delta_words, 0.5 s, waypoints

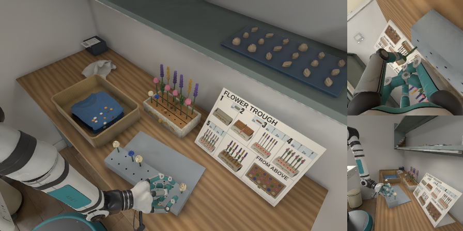R 8 727 272, 88 36 31, -33 0 95, 38, tips 0 -24 146, -11 3 116, 17 23 147, -17 23 147, 21 7 90. Base. Camera 847, 1 76 65, 100 -2 0

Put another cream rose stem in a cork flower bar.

R right 35 up 1 away 11 tipnear 1 close 1t500501499i498501496m501500501r500500500l499500503 B500500500
